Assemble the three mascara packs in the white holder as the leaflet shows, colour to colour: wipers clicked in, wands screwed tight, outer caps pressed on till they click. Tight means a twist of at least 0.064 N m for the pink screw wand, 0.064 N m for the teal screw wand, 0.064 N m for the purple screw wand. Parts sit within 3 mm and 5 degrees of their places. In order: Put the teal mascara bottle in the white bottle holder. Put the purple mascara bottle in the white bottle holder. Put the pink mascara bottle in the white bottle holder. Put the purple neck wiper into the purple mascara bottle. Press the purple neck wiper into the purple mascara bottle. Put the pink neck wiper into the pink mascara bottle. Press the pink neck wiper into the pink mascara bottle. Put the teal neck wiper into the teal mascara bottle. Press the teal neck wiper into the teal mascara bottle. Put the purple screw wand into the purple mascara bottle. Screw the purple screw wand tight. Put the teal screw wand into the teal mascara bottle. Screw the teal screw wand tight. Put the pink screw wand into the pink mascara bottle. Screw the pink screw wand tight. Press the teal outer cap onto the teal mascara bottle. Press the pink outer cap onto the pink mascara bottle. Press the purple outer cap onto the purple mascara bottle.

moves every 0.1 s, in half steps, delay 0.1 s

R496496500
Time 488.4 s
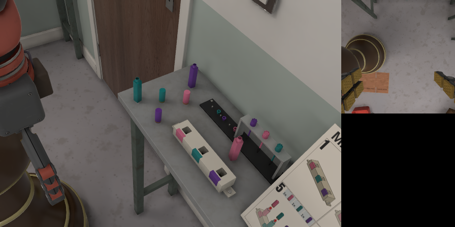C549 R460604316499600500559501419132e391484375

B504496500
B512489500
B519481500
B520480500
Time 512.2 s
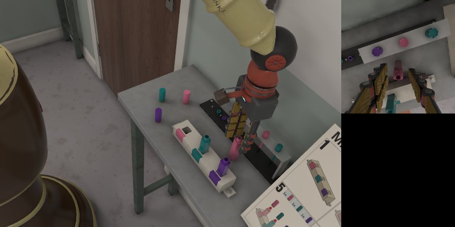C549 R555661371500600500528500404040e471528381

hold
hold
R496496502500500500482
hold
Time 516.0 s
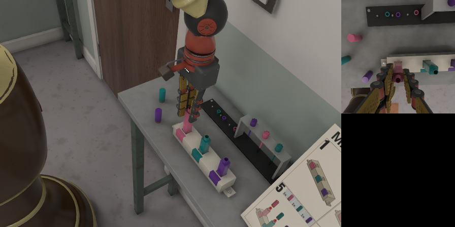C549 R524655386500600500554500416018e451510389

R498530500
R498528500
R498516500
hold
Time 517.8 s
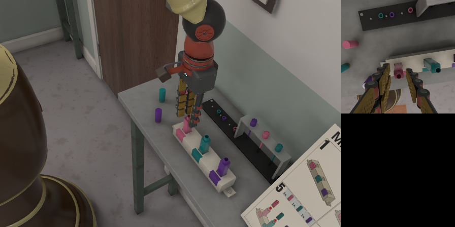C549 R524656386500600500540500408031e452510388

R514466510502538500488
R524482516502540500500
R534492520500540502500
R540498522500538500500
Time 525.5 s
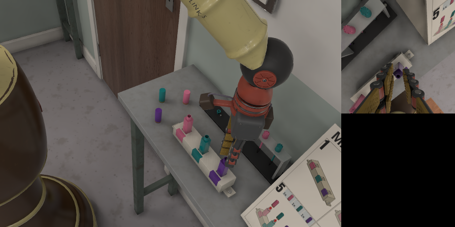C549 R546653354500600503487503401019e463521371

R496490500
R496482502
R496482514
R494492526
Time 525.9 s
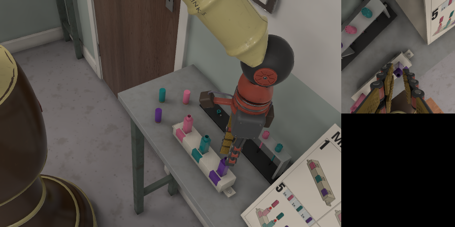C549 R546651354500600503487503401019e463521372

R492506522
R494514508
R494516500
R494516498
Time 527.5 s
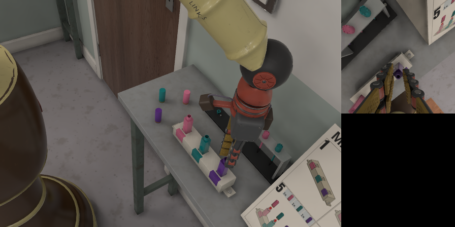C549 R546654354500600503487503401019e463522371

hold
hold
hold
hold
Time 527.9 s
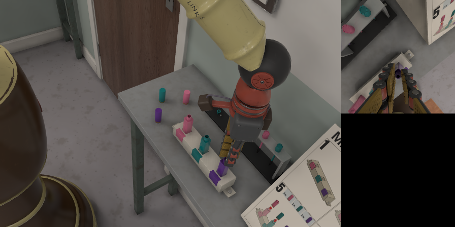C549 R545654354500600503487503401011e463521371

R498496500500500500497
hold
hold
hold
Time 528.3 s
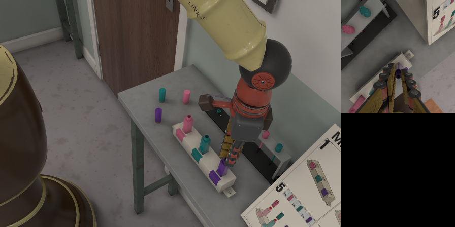C549 R546654354500600503487503401011e463522371

R498492502
R498488502
hold
R496494500
hold
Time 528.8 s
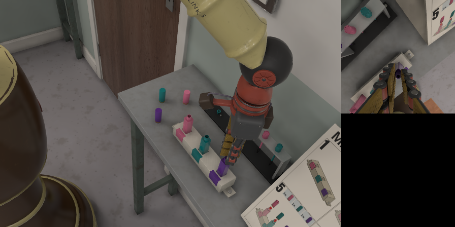C549 R546653354500600503487503401011e463521372

hold
R498500500
R498502500500500500508
hold
R496498500
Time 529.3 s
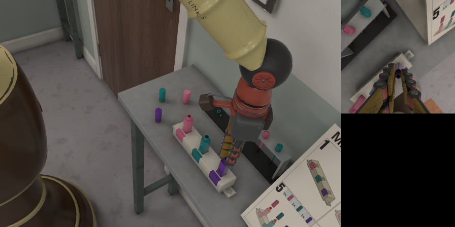C549 R546654354500600503487503401011e463522371

hold
hold
hold
hold
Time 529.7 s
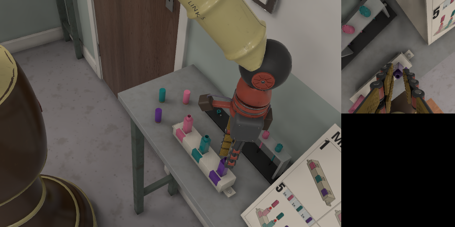C549 R545654354500600503487503401019e463522371

hold
R498478504500506500500
R500460512498514500500
R512460546498526500500
R519478582500532500500
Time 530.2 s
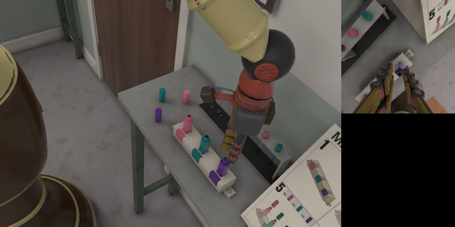C549 R546649356500600502480502402019e462520372

R525488600500536502500
R527490602498538502500
R527490602498538500500
R525494600500536500500
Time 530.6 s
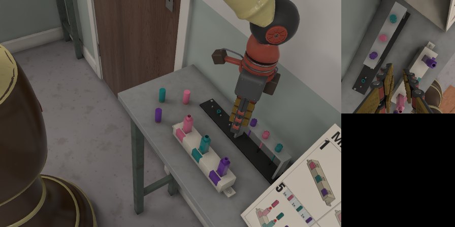C549 R552647376499600500455500411019e464520382

R521504590500536500500
R517520576500534500500
R510540546500522498500
R502554516502510498500
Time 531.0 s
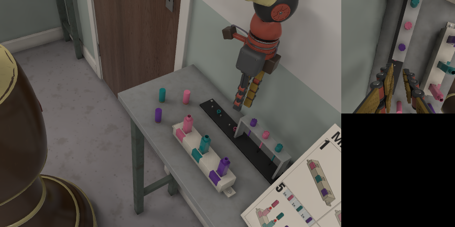C549 R557650394499600499434499424019e468524392

R496562500
R496560496
R496554500500500498500
R498544502
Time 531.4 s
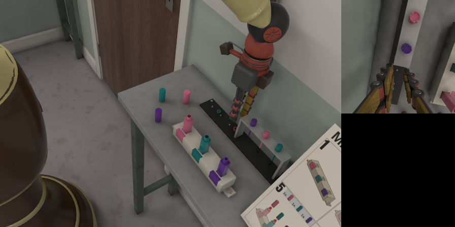C549 R557663394499600500433500426019e472531392

R498524502
hold
hold
hold
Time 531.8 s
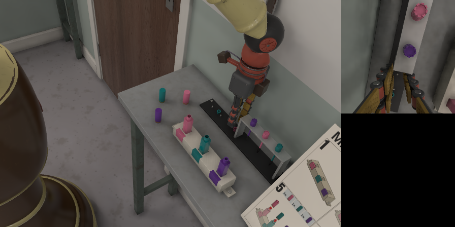C549 R557668395500600500433500426019e474534393

hold
hold
R498510500
R498524498
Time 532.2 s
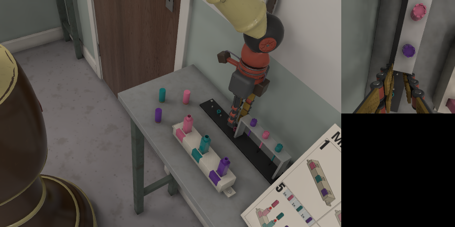C549 R557668395500600500433500426019e474534393

R498528498
R498520500
R498508500500500500500
hold
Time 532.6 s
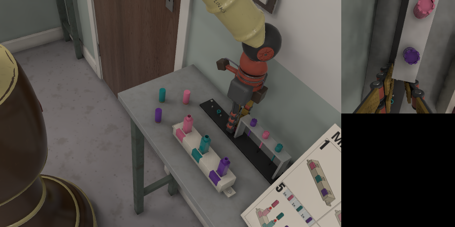C549 R557674394500600500433500426019e476538392

hold
R496496500500500500490
hold
hold
hold
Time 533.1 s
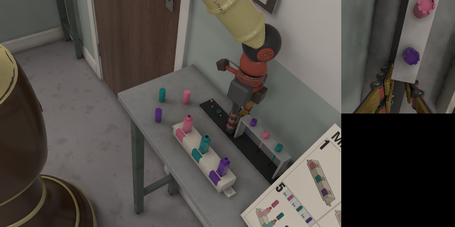C549 R558674394499600500433500426019e476538392

hold
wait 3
R498496500500500500497
hold
hold
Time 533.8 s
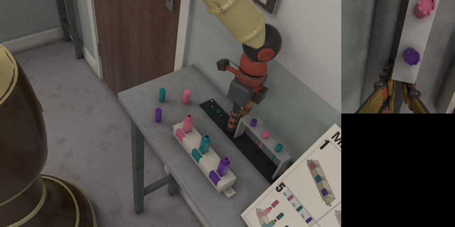C549 R558674394499600500433500426011e476538392

hold
R496496502
hold
hold
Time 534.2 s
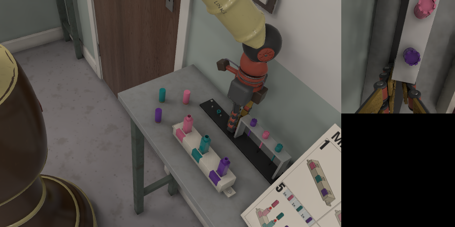C549 R558674394499600500433500426010e476538392

hold
R498472500
R498446500
R498412500
R494396500
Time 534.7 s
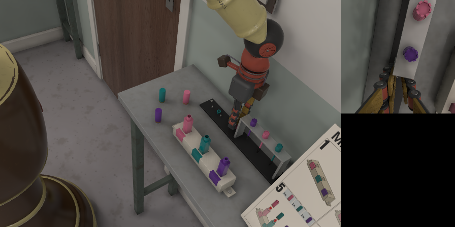C549 R558669394500600500433500426010e475535392

R494394498500492500500
R486412496500482500500
R460448492500472500500
R436476488500464502500
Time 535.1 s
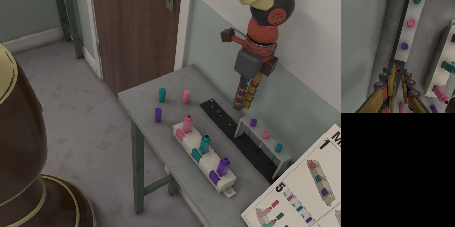C549 R556650394500600500437500422010e468523392

R420490483500460502500
R420488481500460500500
R418492481498460500500
R420492481498460502500
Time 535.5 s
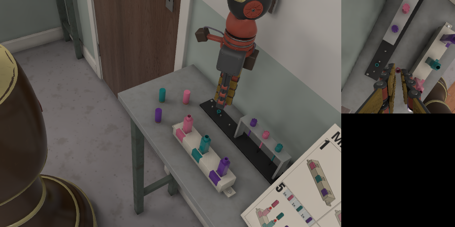C549 R542647391500600500461501408010e458514390

R420494483500460502500
R426498483500462502500
R442512488500472502500
R466522494500484500500
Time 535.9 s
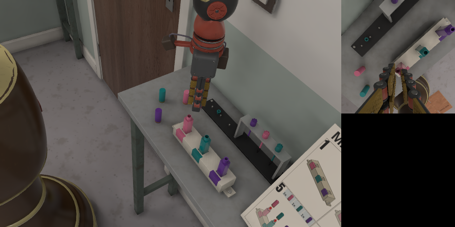C549 R526646387500600500489500401010e448507389

R486518498
R496504500498498502500
hold
Re510496502
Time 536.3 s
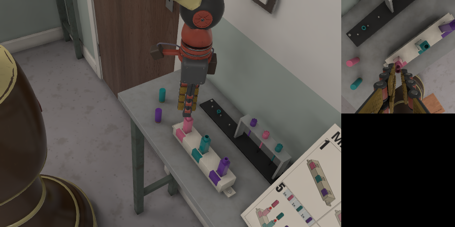C549 R522650386500600500496500400010e448507388

hold
hold
R498502500
R500508500
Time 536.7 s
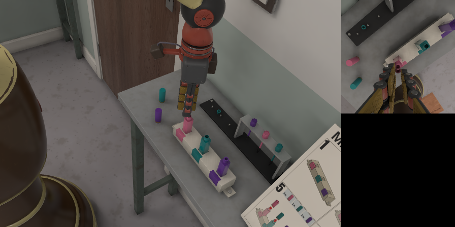C549 R522650386499600500496500400010e448506388

R500510500
R500508500
R498506500
R496504500
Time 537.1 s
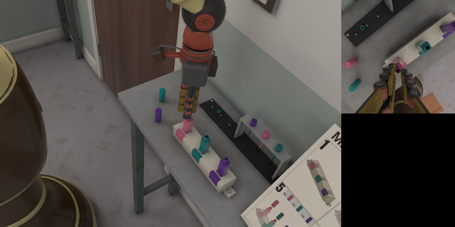C549 R522652386499600500496499400010e450508388

hold
hold
hold
R498498500500500498509
hold
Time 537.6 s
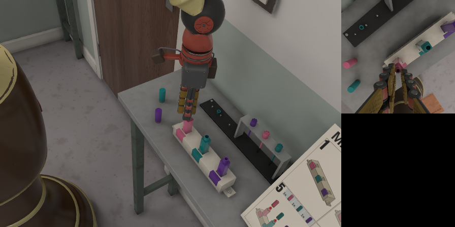C549 R522653386499600500496500400010e450508388

hold
hold
hold
hold
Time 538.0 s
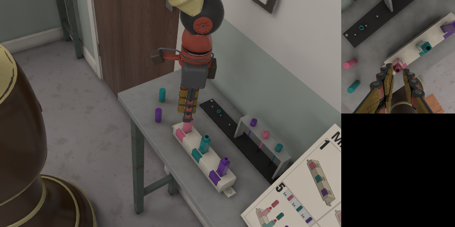C549 R522653386500600500496500400019e450508388

R498492500
R498484500
R502482508
R506488520
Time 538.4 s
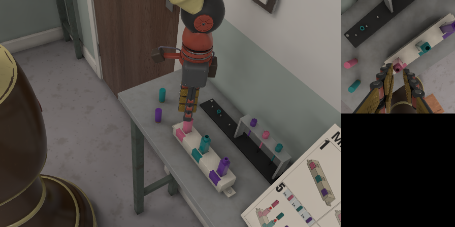C549 R522652386500600500496500400019e449508388

R506500524
R502510514
R498516504
R494516498
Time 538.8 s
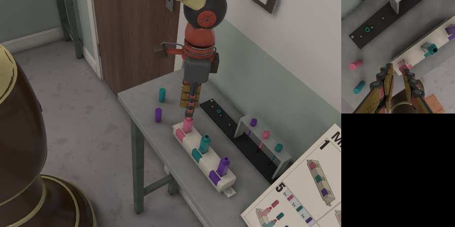C549 R524653390500600499496499400019e450508390

R490516500
hold
R494508502502500502500
R498496502
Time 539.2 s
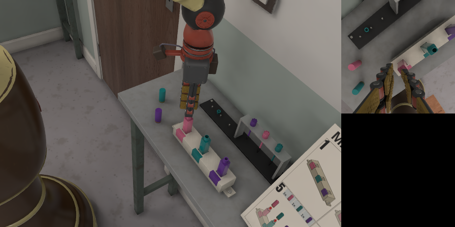C549 R524653389501600499496499400019e451509390

R496488494
R490488480
R486494476
R490504486
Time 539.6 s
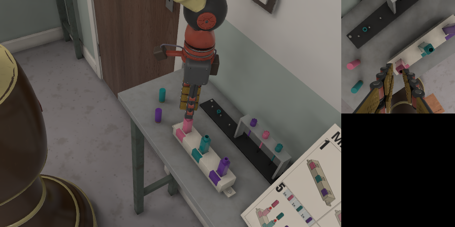C549 R523652387500600500496500400019e450508389

R496508498
R498506502
hold
hold
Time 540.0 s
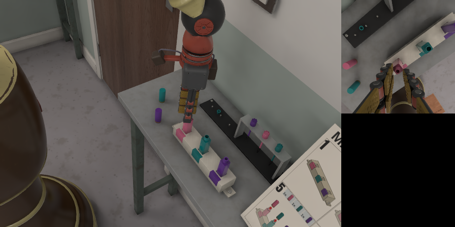C549 R523654386500600500496500400019e450509388

R496496500500500500491
R498496500
hold
hold
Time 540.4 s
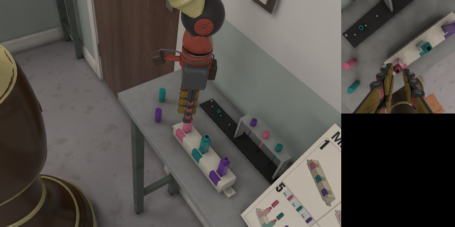C549 R523654386500600500496500400018e450509388

hold
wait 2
R496492500
R496488500
hold
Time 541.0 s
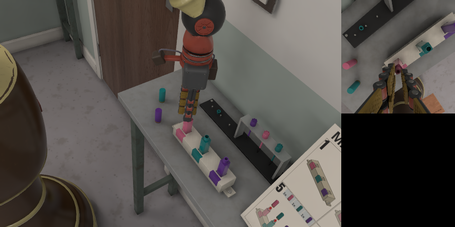C549 R522654386499600500496500400012e450509388

hold
hold
R498500500
R498504500500500500507
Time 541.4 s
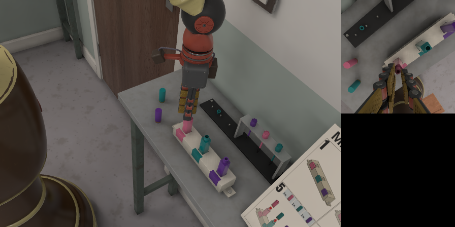C549 R522653386500600500496500400012e450508388

hold
hold
hold
hold
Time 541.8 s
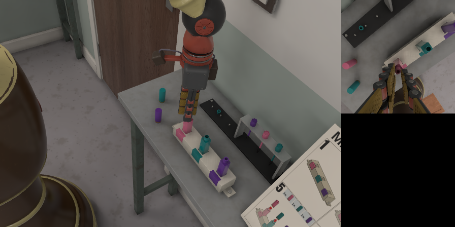C549 R523654386499600500496500400012e450509388

hold
hold
hold
R498486502
R498478504
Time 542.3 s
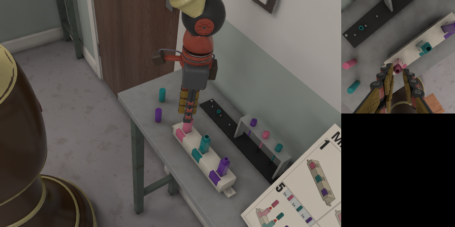C549 R522654386499600500496500400019e450509388

R502480514
R504492524
R506504520
R502512508
